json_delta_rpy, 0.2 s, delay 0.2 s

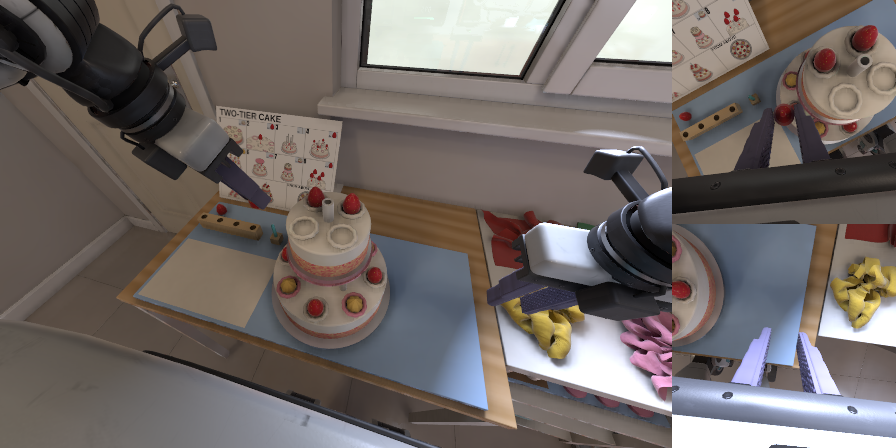R 347 -199 225, 18 0 -98, -1 -100 0, 36. L 384 227 305, 39 -14 -91, -36 -93 -1, 29. Base. Camera 146 20 553, 64 17 -75, 26 -97 0

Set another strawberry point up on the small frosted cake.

{"left": {"position": {"x": -7.4, "y": -32.1, "z": 1.1}, "rotation": {"roll": 0.3, "pitch": 0.4, "yaw": -3.2}, "grip": 0.21}}
